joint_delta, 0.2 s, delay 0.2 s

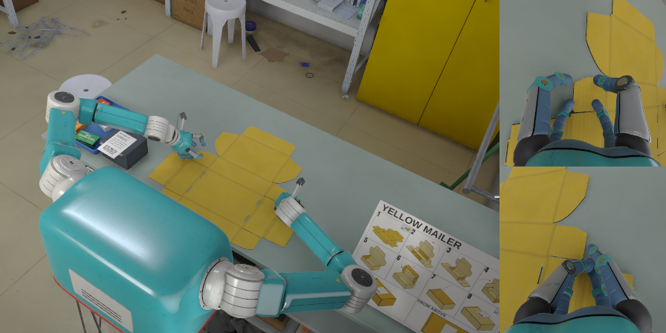R joints 54 56 -61 116 -145 55 27, 534 -164 826, 64 33 -69, -37 -66 -65, 0, tips 0 12 115, 18 0 130, 0 15 130, -18 0 131. L joints 65 66 -74 111 -131 42 46, 550 215 829, 59 -33 -74, 63 -38 68, 44, tips 0 29 123, 29 0 123, 0 -28 123, -30 0 123. Torso joints 365. Base. Camera -433 -501 2072, 61 31 -73, 53 -84 9

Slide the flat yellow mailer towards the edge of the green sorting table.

R497503499508499506504500t500507492i500500500m500507502r501500500 L495504502509491502509510t500500500i501500500m500490502r499500500 B480500499
